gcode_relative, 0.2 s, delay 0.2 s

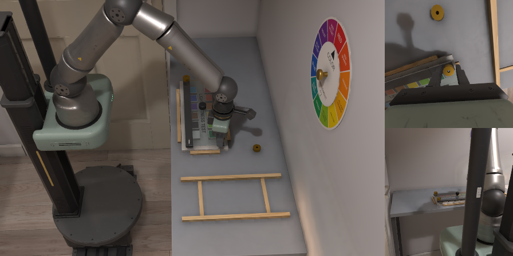R 534 -159 48, 0 0 -100, -24 -97 0, 34. Base. Camera 406 -1027 1103, 3 66 -75, 100 -4 0

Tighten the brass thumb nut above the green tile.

G91 G1 X0.2 Y0.1 Z0.3 A0.1 B0.4 C24.0 S33.7
